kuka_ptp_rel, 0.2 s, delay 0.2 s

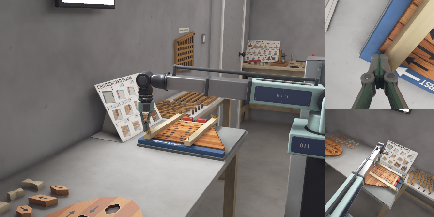R joints 79 93 151 151 0 -93 67, 191 -749 940, 0 0 -100, -55 83 0, 0. Torso joints 634. Base. Camera 1554 -31 1440, -88 -41 -26, -42 91 0

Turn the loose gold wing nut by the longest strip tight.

PTP_REL {A1 -1.52, A2 0.07, A3 -5.0, A4 -5.0, A5 0.00, A6 -0.07, A7 1.51}
